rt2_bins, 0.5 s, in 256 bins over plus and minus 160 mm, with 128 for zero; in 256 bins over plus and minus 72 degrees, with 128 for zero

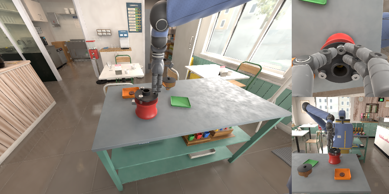R 658 -141 1037, 0 0 -100, -98 18 0, 13, tips 0 -19 177, 15 17 178, -15 17 178. Camera 143 -15 1335, 82 -10 -57, -12 -99 0

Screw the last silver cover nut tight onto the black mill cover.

0 128 130 128 128 128 221 233 128 128 128 128 128 128 128 128 128
